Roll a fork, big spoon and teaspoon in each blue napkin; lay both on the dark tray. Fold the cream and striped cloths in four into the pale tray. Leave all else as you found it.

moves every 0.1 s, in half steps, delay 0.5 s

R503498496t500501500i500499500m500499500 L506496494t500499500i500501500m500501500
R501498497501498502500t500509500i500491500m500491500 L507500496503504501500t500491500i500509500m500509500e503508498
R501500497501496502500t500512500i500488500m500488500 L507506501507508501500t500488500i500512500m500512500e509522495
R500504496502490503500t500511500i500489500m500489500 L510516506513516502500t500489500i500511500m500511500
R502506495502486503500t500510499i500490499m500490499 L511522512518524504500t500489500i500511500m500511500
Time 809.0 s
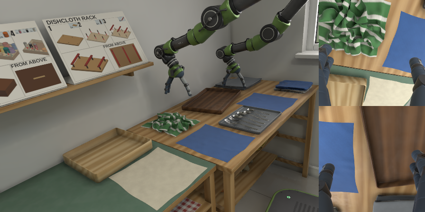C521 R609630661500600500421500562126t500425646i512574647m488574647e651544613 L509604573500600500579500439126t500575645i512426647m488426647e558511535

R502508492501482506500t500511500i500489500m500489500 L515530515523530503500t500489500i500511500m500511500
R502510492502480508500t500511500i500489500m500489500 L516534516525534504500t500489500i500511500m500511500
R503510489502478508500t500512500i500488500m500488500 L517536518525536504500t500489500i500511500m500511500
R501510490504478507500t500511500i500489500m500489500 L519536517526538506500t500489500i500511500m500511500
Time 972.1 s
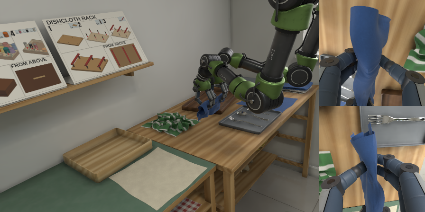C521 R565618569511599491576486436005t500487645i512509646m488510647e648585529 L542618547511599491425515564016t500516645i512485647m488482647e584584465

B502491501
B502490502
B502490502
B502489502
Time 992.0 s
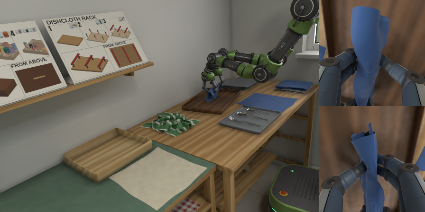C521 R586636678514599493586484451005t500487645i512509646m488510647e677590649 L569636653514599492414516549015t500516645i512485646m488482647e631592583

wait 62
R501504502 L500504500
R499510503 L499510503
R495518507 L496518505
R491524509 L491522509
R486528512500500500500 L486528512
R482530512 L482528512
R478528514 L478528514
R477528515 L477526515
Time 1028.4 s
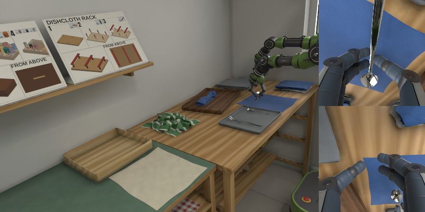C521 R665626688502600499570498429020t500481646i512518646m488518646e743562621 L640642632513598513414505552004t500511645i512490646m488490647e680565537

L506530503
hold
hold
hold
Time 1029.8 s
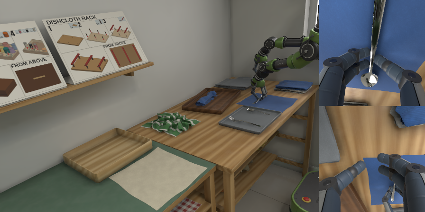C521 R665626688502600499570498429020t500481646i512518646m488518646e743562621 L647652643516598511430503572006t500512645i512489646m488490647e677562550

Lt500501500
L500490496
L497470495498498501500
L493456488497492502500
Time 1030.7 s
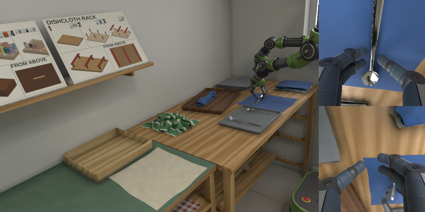C521 R665626689502600499570498429020t500481646i512518646m488518646e743562621 L646650643516598511430504571017t500518645i512484646m488484647e677562549

L447476413496454505500
L447484413496454505500
L449490416496454505500
L453496423495454503500
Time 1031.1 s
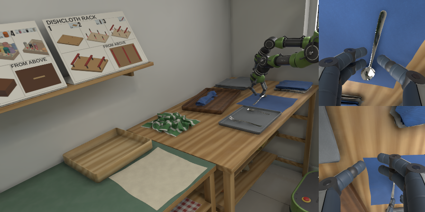C521 R665626688502600499570498429020t500481646i512518646m488518646e743562621 L643642637512599511420503561017t500518645i512484646m488484647e679564543

L455498427497454502500
L458498429496454500500
L459500431496454500500
L460500433496454500500
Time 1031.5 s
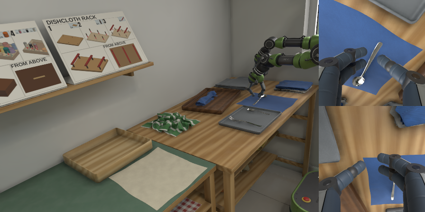C521 R665626688502600499570498429020t500481646i512518646m488518646e743562621 L634639624507599511408502539017t500518645i512484646m488484647e681565535

L458500434495454503500
L458500434495454503500
L460500433495454503500
L460500433496454500500
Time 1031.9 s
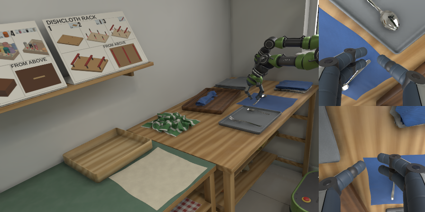C521 R665626688502600499570498429020t500481646i512518646m488518646e743562621 L627639612504599511401503514017t500518645i512484646m488484647e683565530

L459500431496454500500
L457500430496454500500
L454500430496454500500
L453500428496454500500
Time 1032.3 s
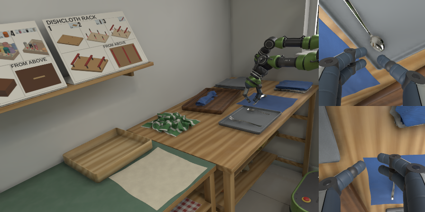C521 R665626688502600499570498429020t500481646i512518646m488518646e743562621 L620639602501600509401502488017t500518645i512484646m488484647e684565528

L450504423496456500500
L446510420496460500500
L444520417497462499500
L443530418499466498500
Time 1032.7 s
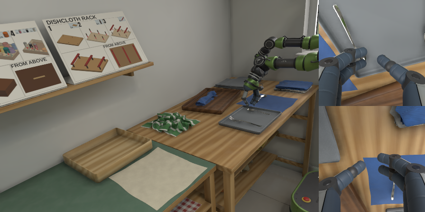C521 R665626688502600499570498429020t500481646i512518646m488518646e743562621 L613639591499600507407502463017t500518645i512484646m488484647e684565528

L448534424499470498500
L457532435499478498500
L468522456499484498500
L483512473
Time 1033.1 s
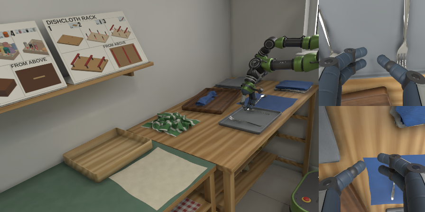C521 R665626688502600499570498429020t500481646i512518646m488518646e743562621 L605640578498600504418501442017t500518645i512484646m488484647e683565529

hold
hold
hold
hold
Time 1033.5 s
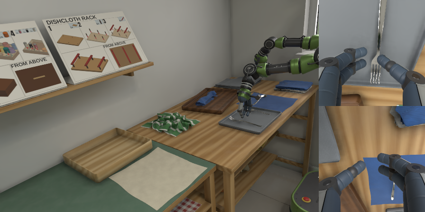C521 R665626688502600499570498429020t500481646i512518646m488518646e743562621 L596645567499600504429502430017t500518645i512484646m488484647e679565530

L503504501
L503508501
L505514502499500503500
L505516502499498503500
L505520502
L503522501
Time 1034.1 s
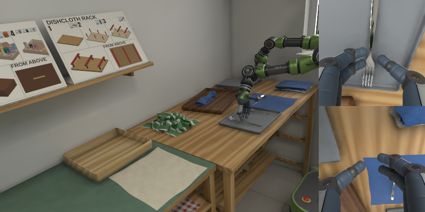C521 R665626688502600499570498429020t500481646i512518646m488518646e743562621 L595646564499600504431502428017t500518645i512484646m488484647e678565531

L502520499
L502514499
L502508499
hold
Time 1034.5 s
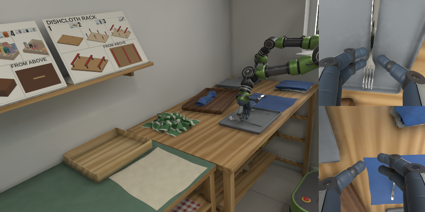C521 R665626688502600499570498429020t500481646i512518646m488518646e743562621 L595648565499600503431501428017t500518645i512484646m488484647e678565531

hold
hold
Lt500495500i500505500m500505500
hold
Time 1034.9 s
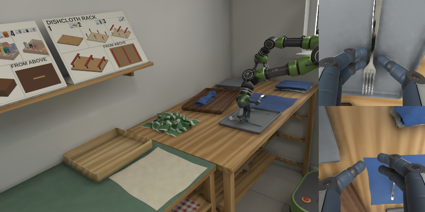C521 R665626688502600499570498429020t500481646i512518646m488518646e743562621 L595652565498600503431501427017t500518645i512484646m488484647e677565532

Li500505500m500506500
Lt500495500i500505500m500506500
Lt500495500i500505500m500506500
Lt500501500i500505500m500501499
Lt500498499i500501499m500503498
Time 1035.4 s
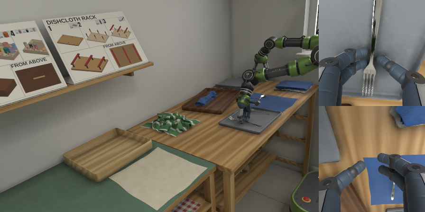C521 R665626688502600499570498429020t500481646i512518646m488518646e743562621 L595652565498600503431501427013t500516645i512485647m488486647e677565532

Lt500495497i500503498m500505497
Lt500493497
L501500497
Li500504499
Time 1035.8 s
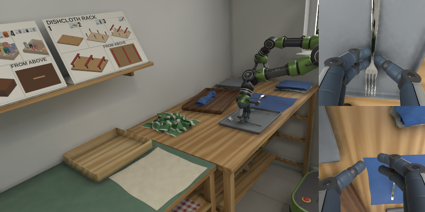C521 R665626688502600499570498429020t500481646i512518646m488518646e743562621 L595652565498600503431501427005t500512646i512490647m488490648e677565532

hold
hold
L502498499
L502496499
L502494499
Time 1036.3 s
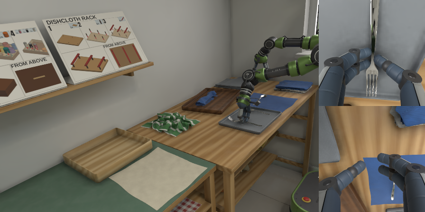C521 R665626688502600499570498429020t500481646i512518646m488518646e743562621 L595652565498600503431501427004t500512645i512490646m488491646e677565532

L502492499
L502488499
L502486499
L502482499
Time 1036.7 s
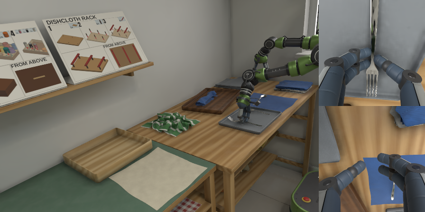C521 R665626688502600499570498429020t500481646i512518646m488518646e743562621 L595652565498600503431501427004t500511645i512490647m488491646e677565532

L502478499
L502474499
L500472500
L502472499
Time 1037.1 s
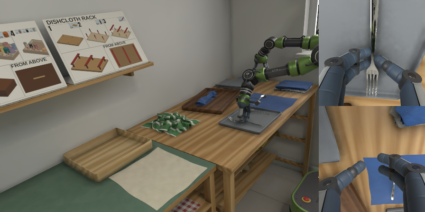C521 R665626688502600499570498429020t500481646i512518646m488518646e743562621 L596651565498600503431501427004t500511645i512490647m488491646e677565532

L502472499
L502480499
Li500505497m500504499
hold
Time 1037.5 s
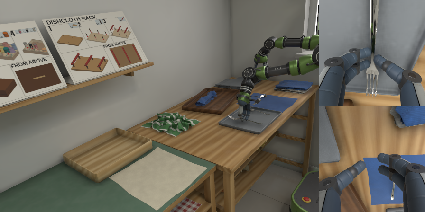C521 R665626688502600499570498429020t500481646i512518646m488518646e743562621 L596648565498600503431501427004t500511645i512490647m488491646e678565531

hold
L510494510500506500500
L520488523500512500500
L534482541500522500500
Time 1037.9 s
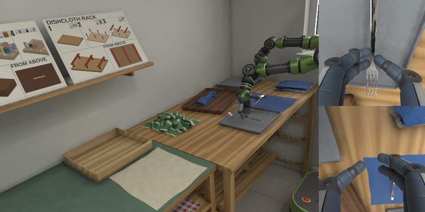C521 R665626688502600499570498429020t500481646i512518646m488518646e743562621 L595644565498600503431501427004t500511645i512490647m488491646e679565531

L545478555500530500500
L553478567500536500500
L557478574500540500500
L558484575500542500500
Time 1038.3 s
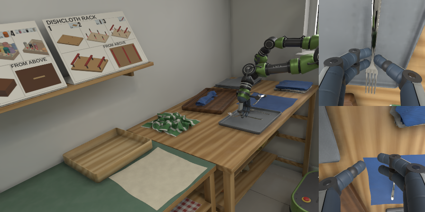C521 R665626688502600499570498429020t500481646i512518646m488518646e743562621 L596644565498600503431501428004t500511645i512491646m488490647e679565531

L558488575500542500500
L555494574502544499500
L554496573502544499500
L553498571502546499500
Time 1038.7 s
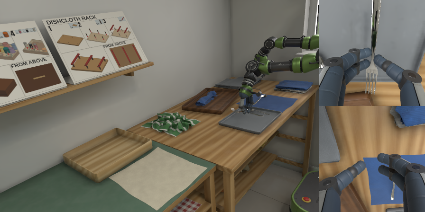C521 R665626688502600499570498429020t500481646i512518646m488518646e743562621 L601641573499600503421501438004t500511645i512491646m488490647e682565529

L552498569501546502500
L550498568501544502500
L550498568503544501500
L548498569502544499500
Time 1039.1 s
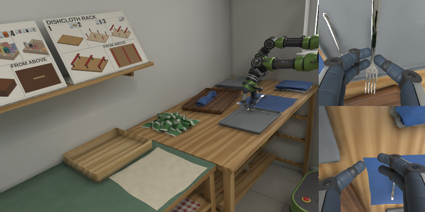C521 R665626688502600499570498429020t500481646i512518646m488518646e743562621 L610639585499600503409500458004t500511645i512491646m488490647e684565528

L549498571502546499500i500504499
L549496571500546500500
L551496570500546500500
L551498570500544500500
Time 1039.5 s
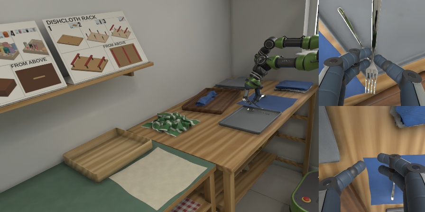C521 R665626688502600499570498429020t500481646i512518646m488518646e743562621 L618639597499600503402500482004t500511645i512491646m488490647e684565528

L552498572502544499500
L551498575502544499500
L556500579502546499500
L558504584500546500500
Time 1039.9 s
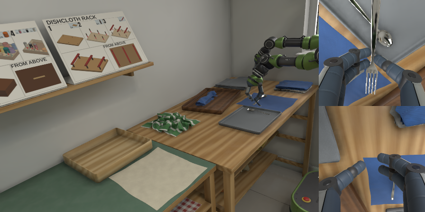C521 R665626688502600499570498429020t500481646i512518646m488518646e743562621 L626639608500600503400500507004t500511645i512490646m488490647e683565530

L562508591500544500500
L562514591502544499500
L559518586502544499500
L548524569502542499500
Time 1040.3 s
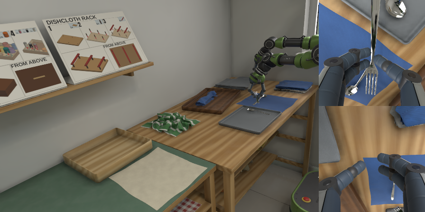C521 R665626688502600499570498429020t500481646i512518646m488518646e743562621 L634639620501600503405500532004t500511645i512490646m488490647e682565534

L536528553502536499500
L525536532502524499500
L516540516502514499500
L507530505
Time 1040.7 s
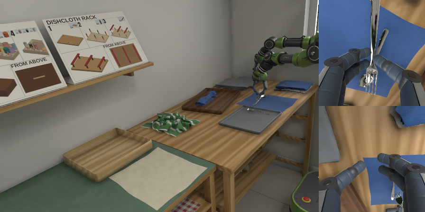C521 R665626688502600499570498429020t500481646i512518646m488518646e743562621 L643640635502600502416500554004t500511645i512490646m488490647e680564543

L503516501
hold
L501500497
hold
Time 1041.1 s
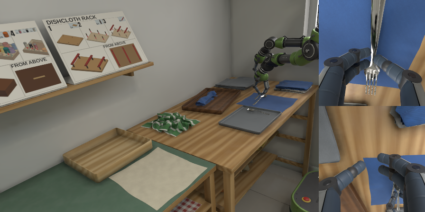C521 R665626689502600499570498429020t500481646i512518646m488518646e743562621 L650645645502600502429500571004t500511645i512491646m488490647e679562551

hold
Lt500498499i500502499m500503499
L501500497t500501500i500501500m500501500
Lt500502500i500498500m500498500
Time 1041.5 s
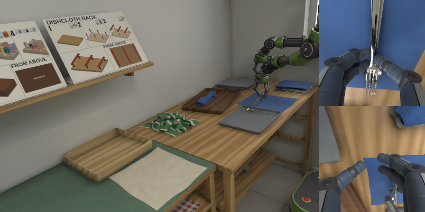C521 R665626689502600499570498429020t500481646i512518646m488518646e743562621 L651649646503600502431500572004t500511645i512490646m488490647e679562553

Lt500502500i500497500m500497500
Lt500503500i500496500m500495500
Li500495500m500495500
hold
Lt500501500
Lt500501500
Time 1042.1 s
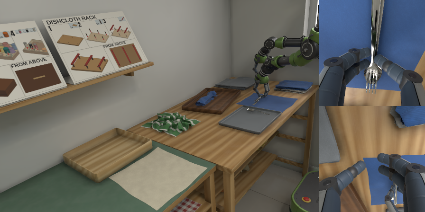C521 R665626689502600499570498429020t500481646i512518646m488518646e743562621 L651649646503600502431500572006t500513645i512490646m488490647e679562553

hold
L500500500
hold
hold
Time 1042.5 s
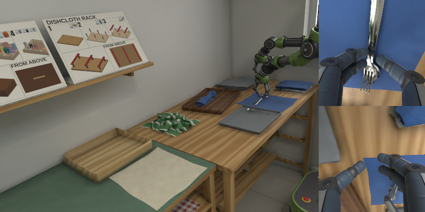C521 R665626689502600499570498429020t500481646i512518646m488518646e743562621 L651649646503600502431500572014t500516645i512485646m488485647e679562553

hold
L500480496501498502500
L496462493501494502500
L492454486501484502500
L487460480500474500500
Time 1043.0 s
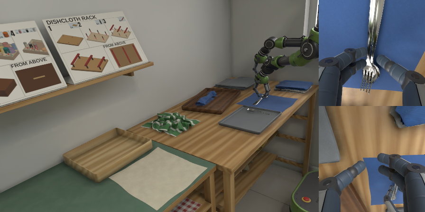C521 R665626689502600499570498429020t500481646i512518646m488518646e743562621 L651649646503600502431500572016t500517645i512484646m488484647e679562553

L482472469500466500500
L479478462500460500500
L476484454502456499500
L475486447502454499500
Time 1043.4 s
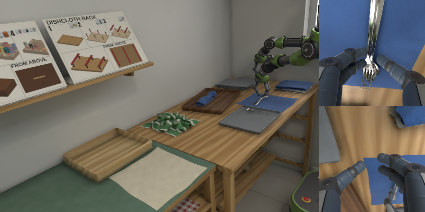C521 R665626689502600499570498429020t500481646i512518646m488518646e743562621 L650646645502600503430500571016t500517645i512484646m488484647e679562552

L475490443502454499500
L474490441500454500500
L473494439500454500500
L473494439500454500500
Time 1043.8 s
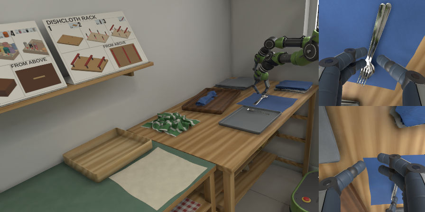C521 R665626688502600499570498429020t500481646i512518646m488518646e743562621 L647641641502600503418500557016t500517645i512484646m488484647e680563548

L473496439500454500500
L474496441500454500500
L475498443500454500500
L474500446500454500500
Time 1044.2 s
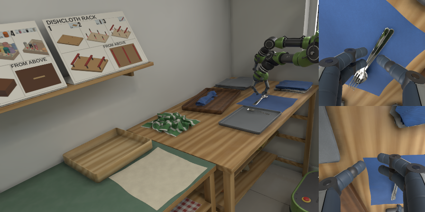C521 R665626688502600499570498429020t500481646i512518646m488518646e743562621 L643640632502600505406500534016t500517645i512484646m488484647e681564542

L473500444503454501500
L475502443502456499500
L475502443502456499500
L474504446500454500500
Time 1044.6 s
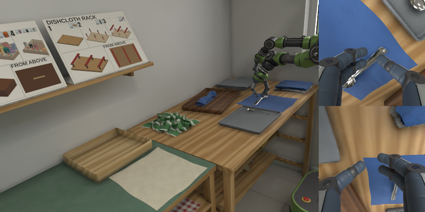C521 R665626688502600499570498429020t500481646i512518646m488518646e743562621 L639639623501600505400500509016t500517645i512484646m488484647e681565538

L476506445500454500500
L476506445500454500500
L476506445500454500500
L475508447502456499500
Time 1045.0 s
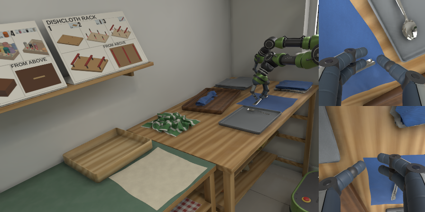C521 R665626688502600499570498429020t500481646i512518646m488518646e743562621 L635639614499600507401500484016t500517645i512484646m488484647e682565534

L476516449502456499500
L481522453502460499500
L485528460500466500500
L488528470500474500500
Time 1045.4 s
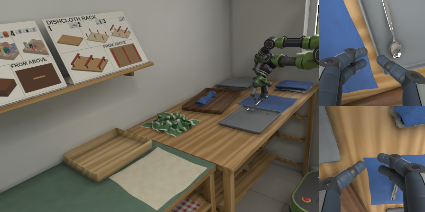C521 R665626688502600499570498429020t500481646i512518646m488518646e743562621 L631640605498600507409501460016t500517645i512484646m488484647e682565532

L492520482500484500500
hold
hold
hold
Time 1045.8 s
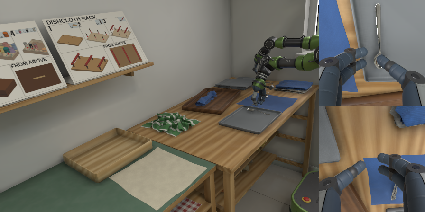C521 R665626688502600499570498429020t500481646i512518646m488518646e743562621 L627643597497600507421502439016t500517645i512484646m488484647e683565531

hold
L500504500500498500500
L500508500500496500500
L498514501502492499500
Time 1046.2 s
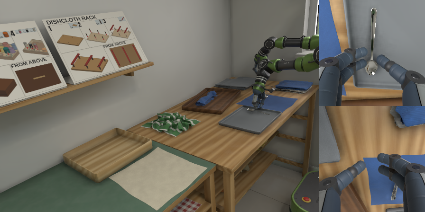C521 R665626688502600499570498429020t500481646i512518646m488518646e743562621 L625646594497600507427502432016t500517645i512484646m488484647e682565531

L498518501502490499500
L500520500
L502522499499494498500
L502520499
L502516499
hold
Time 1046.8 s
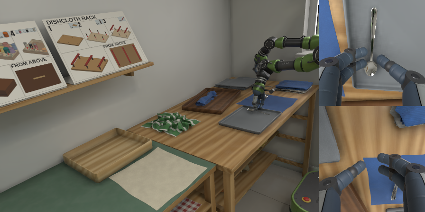C521 R665626688502600499570498429020t500481646i512518646m488518646e743562621 L625647594497600507428502431016t500517645i512484646m488484647e682565532

hold
hold
Lt500497500i500504500m500505499
Lt500496500m500506499
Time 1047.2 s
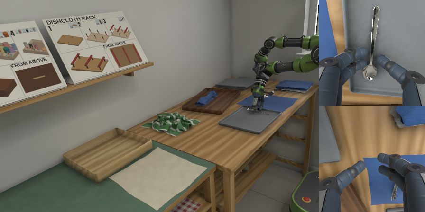C521 R665626688502600499570498429020t500481646i512518646m488518646e743562621 L625651595497600507431503428016t500517645i512484646m488484647e681565534

Li500504500
Lt500496500i500504500m500505500
Lt500496500i500504500m500504500
Lt500496500i500504500m500504500
Lt500501500i500505500m500505500
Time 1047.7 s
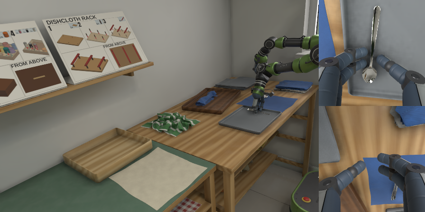C521 R665626688502600499570498429020t500481646i512518646m488518646e743562621 L625652595497600507431503428015t500516645i512485646m488485647e680565534

Lt500498499i500502499m500502499
Lt500495498i500503498m500503498
Lt500493497
Li500503499m500503499
